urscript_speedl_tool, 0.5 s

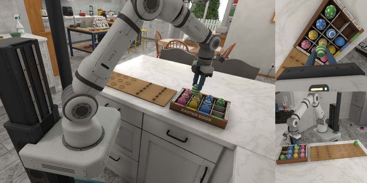R 333 347 720, 0 100 0, 23 0 -97, 36. Base. Camera 475, 3 48 87, 100 -6 0

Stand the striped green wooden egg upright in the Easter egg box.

speedl(in_tool([0.148, 0.147, 0.000, 0.00, 0.00, 0.00]), a=5)
rq_move(178)
set_base([0.000, 0.000, 0.000])
